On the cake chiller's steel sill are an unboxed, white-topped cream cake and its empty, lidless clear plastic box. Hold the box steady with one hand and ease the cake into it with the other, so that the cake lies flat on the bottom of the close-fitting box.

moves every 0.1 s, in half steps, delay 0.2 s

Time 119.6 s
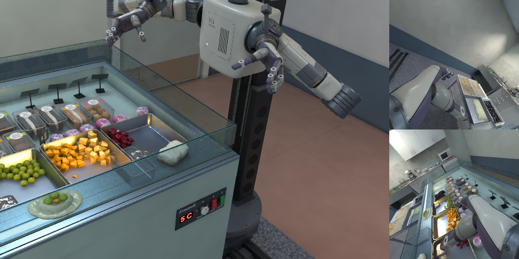C531 R453642626511550414401508492096t515488623i521606624m504606625r487607622l472604602e430648733 L550621527433529432429499570096t515512623i521394624m504394625r487393622l472396602e631655566

hold
R500496500 L500496500
R500486500e500486500 L500486500e500486500
R500478500e500478500 L500480500e500480500
R500482500e500480503 L500482500
Re500492503
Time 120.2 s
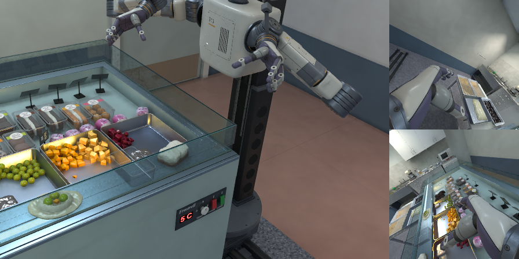C531 R453640626511550414401508492096t515488623i521606624m504606625r487607622l472604602e430647733 L550620527433529432429499570096t515512623i521394624m504394625r487393622l472396602e631654566

hold
hold
hold
hold
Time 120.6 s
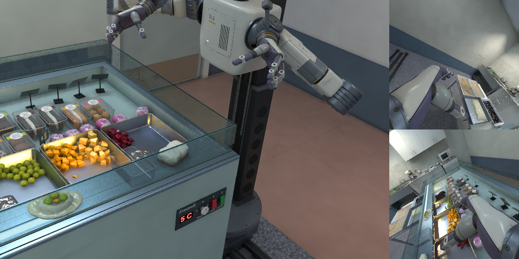C531 R453639626511550414401508492096t515488623i521606624m504606625r487607622l472604602e430644733 L550618527433529432429499570096t515512623i521394624m504394625r487393622l472396602e631652567

hold
Rt500497499i500504498m500502499
Rt499489495i500513494m500508496r500505498l500502499
Rt499482489i500519488m500515490r500509495l499507495
Rt503480486i500519487m500515489r500518488l498515488
Rt502486488i500513488m500515488r500518486l498516485
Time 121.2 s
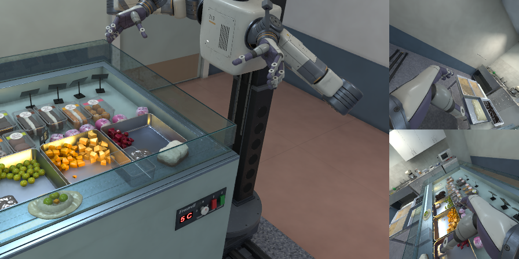C531 R453639626511550414401508492096t514481620i521613621m504612623r487610620l472605602e430644733 L550618527433529432429499570096t515512623i521394624m504394625r487393622l472396602e631652566

Rm500510492
Rt497498497m500506495r500507494l500505494
Rt499500499l500504496
Rl499504496
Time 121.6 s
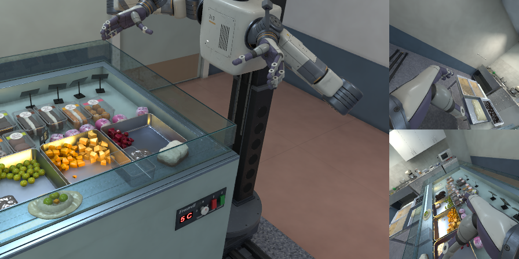C531 R453639626511550414401508492096t516464607i521629608m504629609r487629606l470620589e430644733 L550618527433529432429499570096t515512623i521394624m504394625r487393622l472396602e631652566

Rl499504495 L500502500
L494506499501504494500
L489512499503508488500
L484518500505510481500e495502497
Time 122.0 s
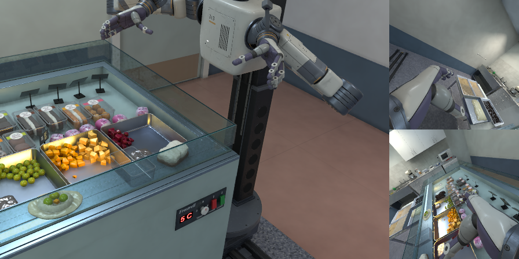C531 R453639626511550414401508492096t515464606i521630607m504630608r487631605l470623585e430644733 L550618527433530432429499570096t515512623i521394624m504394625r487393622l472396602e631652566

L480526498507514477500e492506496
L476532498508518471500e492508496
L470538501510524464500e491506495
L465542504509530460500e489504496
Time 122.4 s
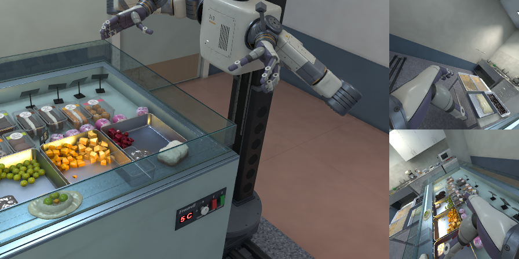C531 R453639626511550414401508492096t515464606i521630607m504630608r487631605l470623585e430644733 L547623527432542440436506576096t515512623i521394624m504394625r487393622l472396602e630652566

L462548507508534455500e488508494
L460552511507540454500e486510495
L457554513507546451500e484510492
L455556517506550449500e483508491
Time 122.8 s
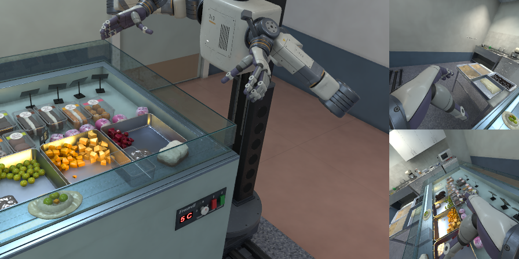C531 R453639626511550414401508492096t515464606i521630607m504630608r487631605l470623585e430644733 L540633529437564457457517589096t515512623i521394624m504394625r487393622l472396602e628653565

L456556522503554449500e480508490
L457554526502560450500e478508492
L458552530500566452500e477508490
L457550533497570454500e476506488
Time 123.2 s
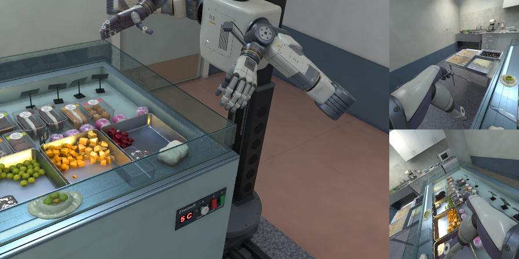C531 R453639626511550414401508492096t515464606i521630607m504630608r487631605l470623585e430644733 L531645533452586480498521598096t515512623i521394624m504394625r487393622l472396602e625655563

L459546535494572457500e476504488
L460542534492574461500e476502488
L461540535490576465500e476500488
L463536534489578470500e479498489
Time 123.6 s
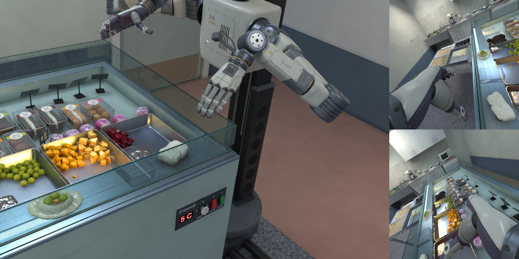C531 R453639626511550414401508492096t515464606i521630607m504630608r487631605l470623585e430644733 L524656541476597496550516585096t515512623i521394624m504394625r487393622l472396602e620656561

L465528533489576476500e479494489
L466524531487574480500e476494488
L468522530485572484500e477496490
L468518527484570490500e478496492
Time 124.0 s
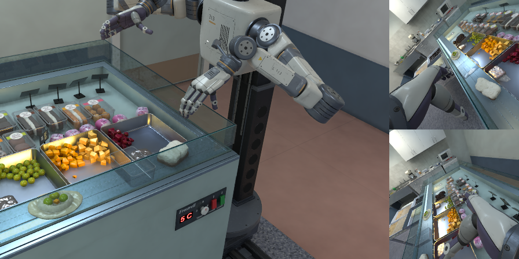C531 R453639626511550414401508492096t515464606i521630607m504630608r487631605l470623585e430644733 L517663548495600496588506547096t515512623i521394624m504394625r487393622l472396602e615656559

L470514523485566494500e481492492
L473512521485560497500e484492492
L474510518486556498500e481492492
L474508518487550500500e481490492
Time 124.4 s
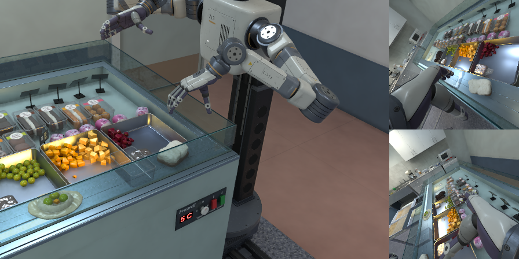C531 R453639626511550414401508492096t515464606i521630607m504630608r487631605l470623585e430644733 L511666553498599486600502500096t515512623i521394624m504394625r487393622l472396602e610655557

L477506516488546501500e485492494
L480504513488540504500e486492495
L483502511490532503500e489494496
L485502507492526503500e492494496
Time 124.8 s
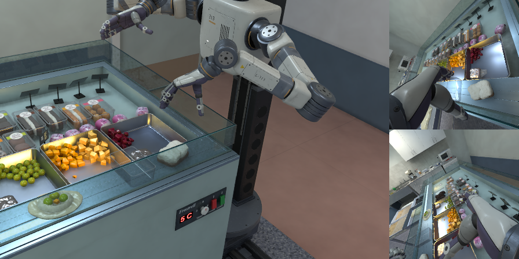C531 R453639626511550414401508492096t515464606i521630607m504630608r487631605l470623585e430644733 L505668556491597478593500463096t515512623i521394624m504394625r487393622l472396602e606653555

L488502507494522502500e495492497
L491502505495516504500
L494500502497508502500
hold
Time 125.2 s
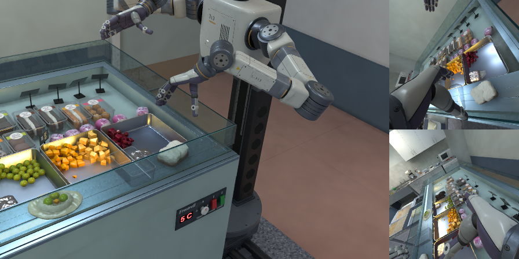C531 R453639626511550414401508492096t515464606i521630607m504630608r487631605l470623585e430644733 L503668557486596476586500449096t515512623i521394624m504394625r487393622l472396602e604652554

hold
R497512480500494500500i500499500r500499501l500501499 L500516500500500500500t500499501i500501501m500502500r500502500l500501501
R497526457498490501500t500501502m500499501r500497502l500499501 L500536500t500496501i500502501m500501500r500505500l500503502
R494542431498484501500t500502502i500498501 L502556499i500503501m500504500
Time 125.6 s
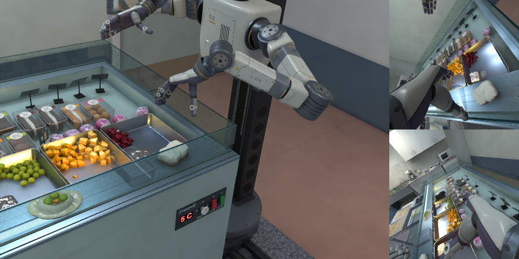C531 R453639626511550414401508492096t515464606i521630607m504630608r487631605l470624585e430644733 L502668557485596475585500448096t515512623i521394624m504394625r487393622l472396602e604651554

R493548417497480502500t500503503i500496504m500496504r500496503l501498503 L502566499t500493501i500505501m500501500r500505500l500504502
R491554408497478502500t500501500i500500501m500499500 L502566499500502500500t500493501i500505501m500501500
R493556407497476502500t500502501i500500501m500499500r500496503l501497503 L500558500t500497500i500504500m500505500r500503500l500502501
R493558407497476502500t500503503i500496503m500496503 L500544500
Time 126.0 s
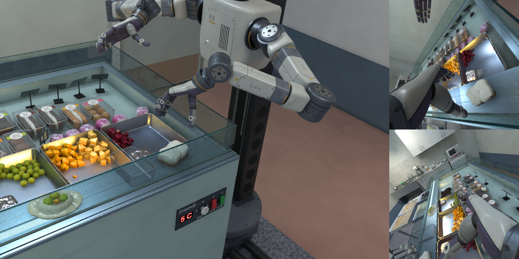C531 R452647612520549415402507480096t515466609i521627610m504628611r487627608l470622587e431649728 L502679557485596475585500447092t515505624i521400626m504397625r488400622l472400605e606654555

R493556407497478502500i500494505m500496504r500497503l501498502 L500530500t500501500i500499500m500500501
R493556404497478502500t500503503i500494504m500496504 L500516500i500499500m500502500
R493556404497476502500t500503503i500495504m500496504r500496503l500499501 L500506500m500502500
R492556405497476502500t500503502m500496503r500497502 Li500501500
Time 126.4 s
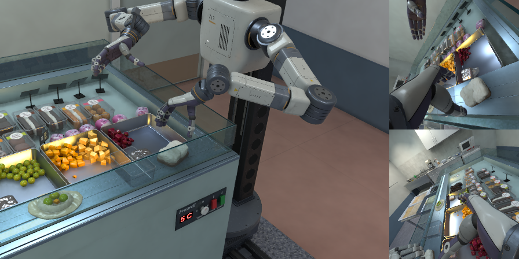C531 R451658593533548419407504464096t515469611i521623613m504624613r487623611l472617593e432656718 L502687557484596475585500447089t515504624i521401626m504399626r488401622l472401605e608656557

R492554405497478502500t500503502i500496503m500495504r500496503l500498502
R492554405497478502500t500503502
R493556404498478504500t500503502i500497502m500496503r500497502l500498502
R497562408500480503500t500503502
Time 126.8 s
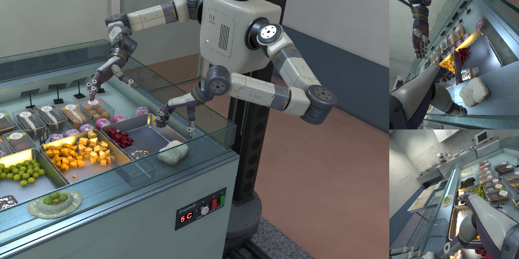C531 R451670574546547424414502449096t516473615i521618617m504619618r488619614l472615594e435660706 L502688557484596475585500447087t515504625i521402626m504402626r488401622l472401605e609656557

R502570418498484501500m500499500r500499501
R509574437498490501500t500503501i500498501m500498500
R515574458498496501500t500501501i501500500m501500500
R516562475t501500500i500501500m500501500
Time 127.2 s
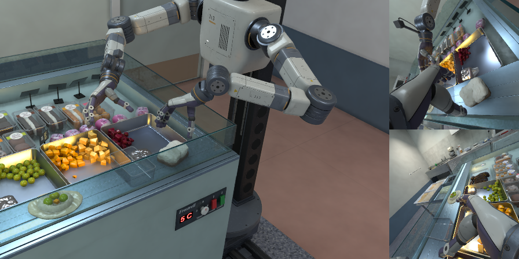C531 R451683557555547431422501438096t515477617i521615618m504616619r488617616l472613596e440658690 L502688557484596475585500447087t515504625i521402626m504402626r488401622l472401605e609656557

R510544484t500499500i500501500m500501500
R505522491t499500500
Rt499500500
hold
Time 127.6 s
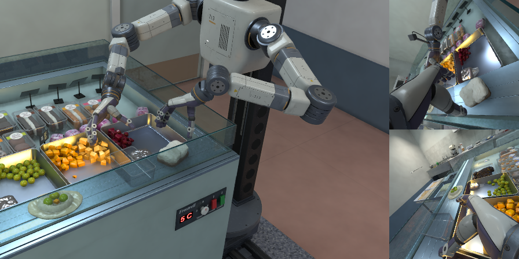C531 R454695552556547431422500437096t515478618i521616619m504616619r488617616l472613596e446663682 L502688557484596475585500447087t515504625i521402626m504402626r488401622l472401605e609656557

hold
R509514488 L500524500
R519530475 L499550498
R529542465 L499570498502498499500
R529542465t500505503i500492505m500494504r500494504l500494504 L500570497
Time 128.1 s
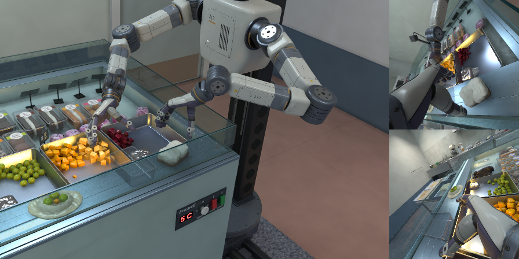C531 R454695551555547431422500437096t515478618i521616619m504616619r488617616l472613596e447664682 L502689557484596475585500447087t515504625i521402626m504402626r488401622l472401605e609656557

R527534469t500512506i500486507m500488506r500488506l500489507 L500562500
R520524474i500484506m500488505r500487505l500490507 L500548500e504504502
R517516479t500512504i500486502m500488502r500488502l500491506 L498538501e501504502
R514512482t500511502i500497501m500494501r500494500 L500530500
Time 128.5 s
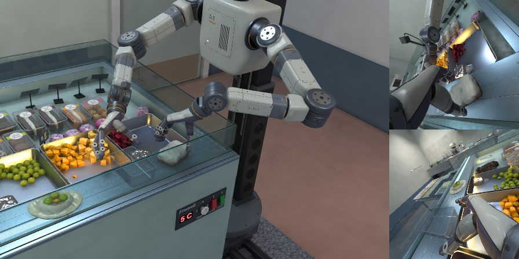C531 R460703544556547431422500437096t515483621i521609623m504611623r488611620l472607600e453667674 L502703557485596476585500448087t515504625i521402626m504402626r488401622l472401605e610660558

R509506488i500504500m500495500r500495500l500495503 L500518500
Rt501493498m500495500r500495500l500498501 L502508499
R503502495l500498501
Rt501508502i500498501m500501500r500499500
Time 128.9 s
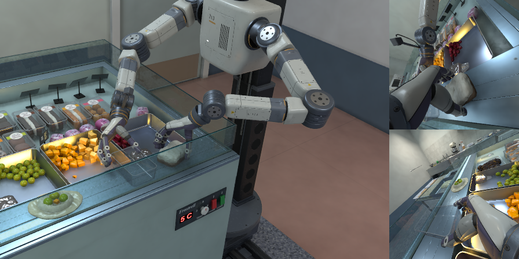C531 R462706541555547431422500437092t514494624i521602625m504599626r488599621l472598606e457668670 L502709557485596476585500448087t515504625i521402626m504402626r488401622l472401605e610661558

hold
Ri500498500l500501500
Rt500507501i500497501 Lt500495500i500505500m500505500r500506500l500502501
Lt500489500i500511500m500512500r500512500l501507503
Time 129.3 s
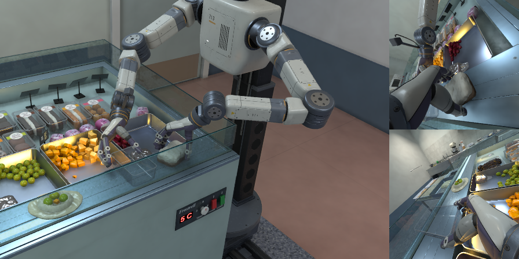C531 R462706541555547431422500437092t515493624i521603625m504598625r488596622l472596607e457668670 L502709557485596475585500448087t515504625i521402626m504402626r488401622l472401605e610661558

Lt500489500i500510500m500512500r500512500l501508503
Lt500490500i500510500m500512500r500511500l500509503
Lt500492500i500503500m500505500r500505500l500508501
Lt500497500i500503500m500505500r500504500l500506500
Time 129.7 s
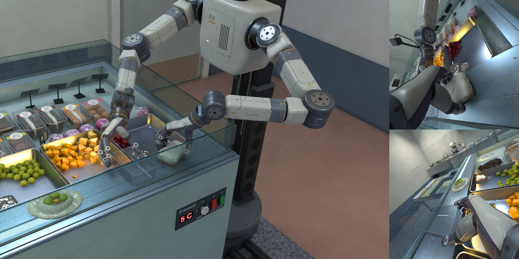C531 R462706541555547431422500437090t515495624i521603625m504598625r488596622l472595607e457668670 L502709557485596476585500448068t515495625i521412626m504412626r488412622l473407608e610661558

Lt499497500i500503500l500504500
hold
Li500504500
Rt501503501i499496501 Lt500496500
hold
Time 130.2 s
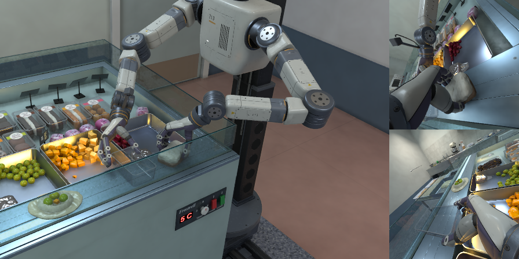C531 R462706541555547431422500437089t514496624i521602625m504598625r488596622l472595607e457668670 L502709557485596475585500448058t515491625i521417626m504419626r488418622l472417609e610661558

hold
Lt500498499i500501499r500506500l500505500
Lt500494499i500503499m500503499
Lt500488499i500506499m500505499r500506500l500505500
Lt500487499i500507500m500505499r500504500
Li500507500m500505499r500504500l500503500
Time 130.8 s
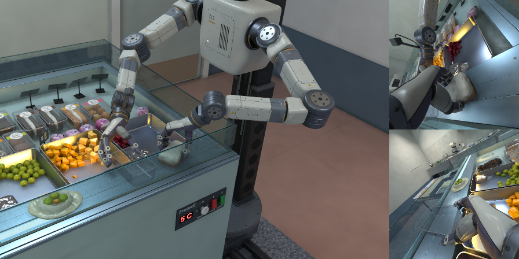C531 R463706541555547431422500437088t515496625i520600626m504598625r488596622l472595607e457668670 L502709557485596475585500448054t515489624i521419625m504420625r488422622l472422609e610661558

Lt500494500i500505500m500504500r500505500l500504500
Lt500496500m500504500r500505500
Lt500497500r500505500l500503500
Lt500497500i500502500
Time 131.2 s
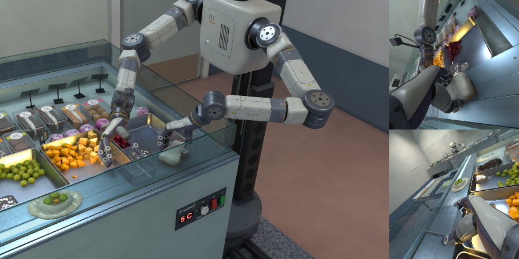C531 R463706541555547431422500437088t515496625i520600626m504598625r488596622l472595607e457668670 L502709557485596475585500448045t515484624i521423625m504424625r487426622l472426609e610661558

Lr500504499l500502500
L500488500t499498500
L500464500
L499442498
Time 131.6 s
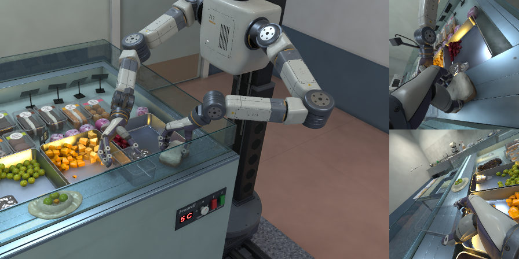C531 R463706541555547431422500437088t515496625i520600626m504598625r488596622l472595607e457668670 L502709557485596476585500448046t516485625i521424625m504425625r487429622l472428609e610661558

L500434497
L498428497501496502500t499497500i500501500
L493430495501492502500
L487438490503486500500
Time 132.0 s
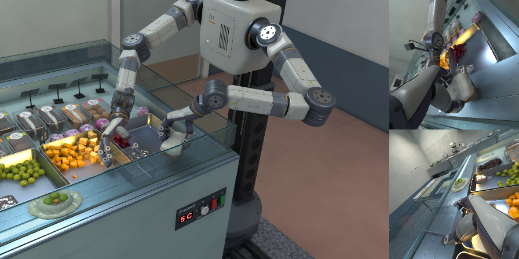C531 R463706541556547431422500437088t515497625i520600626m504598625r488596622l472595607e457668670 L502698557485596475585500448046t516486625i521424625m504426625r487429622l472429609e609658558

L479452483506478501500
L476466478508472501500
L473478475508468501500
L473488475510468500500
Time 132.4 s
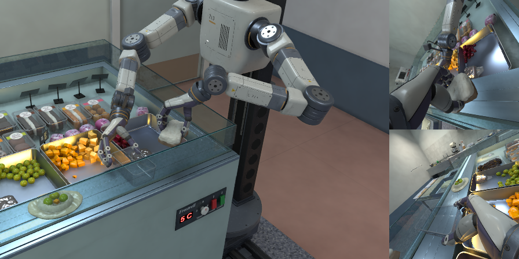C531 R463706541555547431422500437088t515497625i520600626m504598625r488596622l472595607e457668670 L499686555487596477591502458047t515487625i521423626m504426625r487430622l472429609e606656556

L472494474510466500500
L469496473508466501500
L469498473510466503500
L469500473510466503500
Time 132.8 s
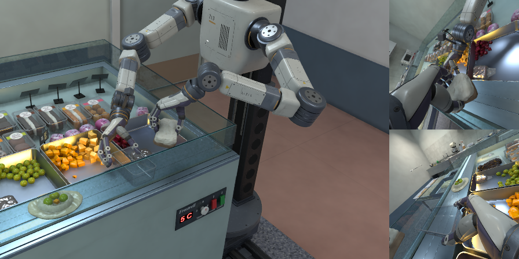C531 R463706541555547431422500437088t515497625i520600626m504598625r488596622l472595607e457668670 L494684550492598481598504481047t515487625i521423626m504426625r487430622l472429609e600658555

L471500472510464500500
L471498472510464500500
L469498473508464501500
L469500473508464501500
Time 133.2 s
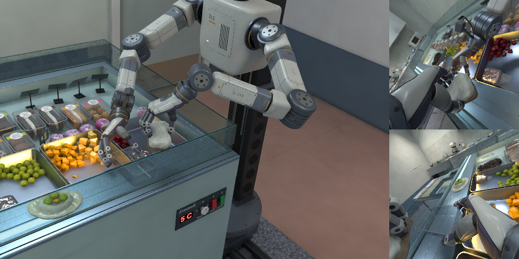C531 R463706541555547431422500437088t515497625i520600626m504598625r488596622l472595607e457668670 L488684544496599487600505506047t515487625i521423626m504426625r487430622l472429609e593660554

L471498472508464501500
L471498472510466500500
L472500474510466500500
L469500473510466503500e460498501
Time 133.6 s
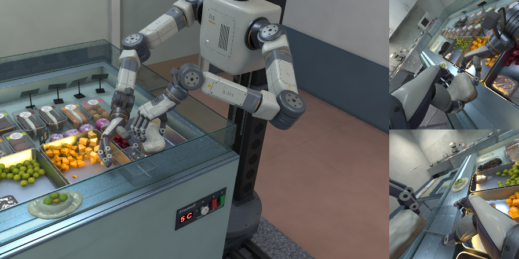C531 R463706541555547431422500437088t515497625i520600626m504598625r488596622l472595607e457668670 L482684539498600492595505531047t515487625i521423626m504426625r487430622l472429609e585661554

L469500473510464503500e460496501
L472504474508466501500
L476512476507470499500
L482522484506478501500
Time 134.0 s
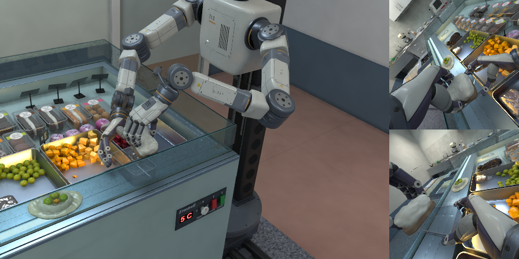C531 R463706541555547431422500437088t515497625i520600626m504598625r488596622l472595607e457668670 L475684534498600500585502553047t515487625i521423626m504426625r487430622l472429609e577661554

L491532492503488500500
L498530497
L502516499
hold
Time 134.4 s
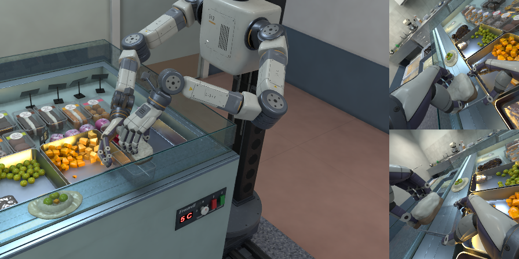C531 R463706541555547431422500437088t515497625i520600626m504598625r488596622l472595607e457668670 L472689531498600503577500564047t515487625i521423626m504426625r487430622l472429609e572663556

hold
L500498500
Rt500503500i501498500r500499500l500501500 L499500498
L493502495
Rm500499500 L488506491500502500500
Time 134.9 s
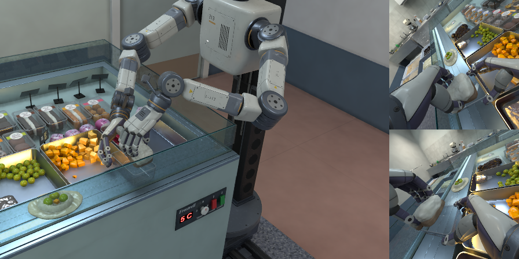C531 R463706541555547431422500437088t515497625i520600626m504598625r488596622l472595607e457668670 L472690531498600503577500564047t515487625i521423626m504426625r487430622l472429609e572664556

Rt500503500i500498500m500498500r500499500l500499500 L489516493
Rr500498500 L495528497
Rt500503500i500498500m500498500l500499501 L499532498
Rt500504500i500498500m500498500r500498500l500499501 L502526499
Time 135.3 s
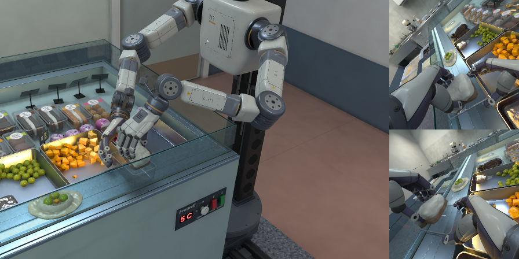C531 R463706541556547431422500437084t515499624i521598626m504597625r488595622l472595607e457668670 L470692530498600503578500563047t515487625i521423626m504426625r487430622l472429609e570664556

Ri500497500r500498500 L502520499
Rt500504501m500498500r500497500l500498501 L500520500
Ri500499500r499500500 L500518500
Rt501503500 L501516502m500501500r500501500
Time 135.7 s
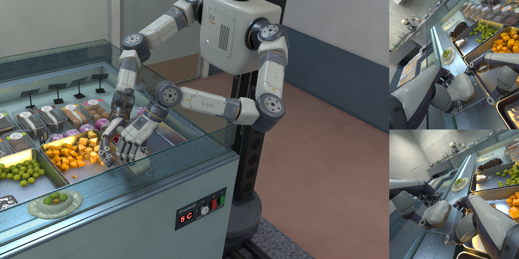C531 R463706541555547431422500437080t514500624i521596626m504595625r488593621l472594608e457668670 L470698530498600503578500563047t515487625i521423626m504426625r487430622l472429609e571667557

Rt501502500i500501500 Lt500498499i500499500m500499500r500498500l500497500
Rm500501500r500499500 L500504500t500500499i500497500m500495500r500492500l500492500
Lt500502500i500495500m500493500r500489500l500488500
Rr501500500 Li500495500m500493500r500491500l500490500
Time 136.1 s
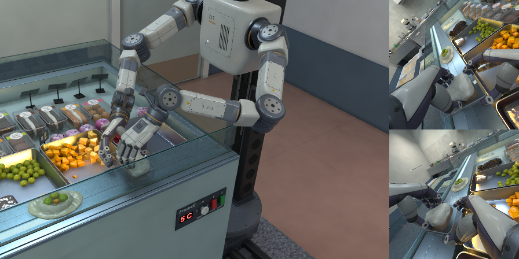C531 R463706541555547431422500437081t515500624i521597625m504594625r487594621l472593608e457668670 L471700530498600502578500563047t515486624i521423626m504425625r487428622l472427609e571668557

Lm500493501
Lt500502500i500496500m500493501
Lt500503500i501496500m500493501
Rr500500501 Lm500493501
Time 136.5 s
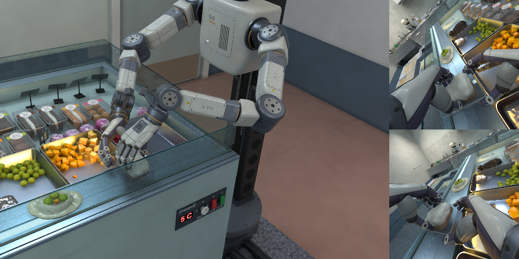C531 R462706541555547431422500437084t515499624i521599625m504596625r487595621l472593608e457668670 L471700530498600502578500563051t515487625i521420625m504421625r487418622l472415609e571668557

Lm500493501
Rr500501500 Lt500504500i500497500
Rr500502500 L499500498i500497500m500493501
Rt500504501 L499498498
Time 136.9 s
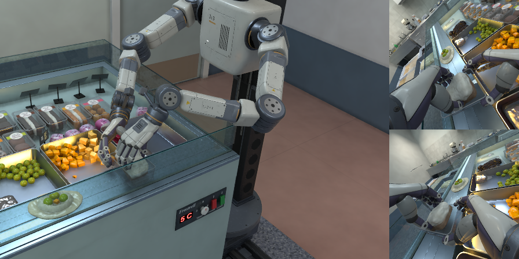C531 R462706541555547431422500437085t515499624i521600625m504597625r487596622l472593608e457668670 L471700530497600502578501563053t515487625i521419625m504420625r487418622l472415609e571668557

Ri499496501r501500500 L499496498m499493501
Rt500505500i499495501r500501500 L500496500t500504500
Rt500506500
Rr499500500
